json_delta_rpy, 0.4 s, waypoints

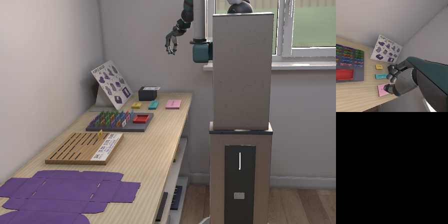R 366 353 397, 5 5 -100, 68 73 7, 14, tips 15 32 125, 24 61 125, 7 61 125. Base. Camera -1617 87 698, 94 14 -31, 14 -99 -4

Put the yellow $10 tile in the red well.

{"arm": {"position": {"x": -87.3, "y": 116.8, "z": 33.3}, "rotation": {"roll": 0.7, "pitch": -0.5, "yaw": 16.0}, "thumb": {"thumb_x": 0.1, "thumb_y": 0.1, "thumb_z": 0.0}, "index": {"index_x": 0.1, "index_y": 0.7, "index_z": -0.4}, "middle": {"middle_x": 0.0, "middle_y": -0.2, "middle_z": 0.4}}}
